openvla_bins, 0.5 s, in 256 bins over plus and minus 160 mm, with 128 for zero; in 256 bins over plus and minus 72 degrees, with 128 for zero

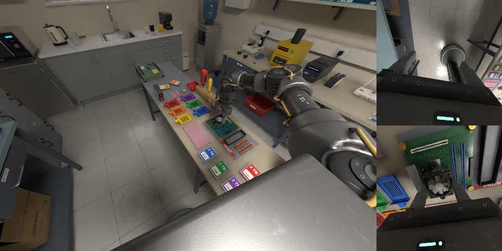R 216 -49 853, 0 64 77, 51 66 -55, 59. L -549 51 304, 0 64 77, 92 -30 25, 110. Base. Camera 704, 0 -64 -77

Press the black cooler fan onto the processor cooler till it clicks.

128 133 133 128 128 128 113 128 128 128 128 128 128 255 128 128 128
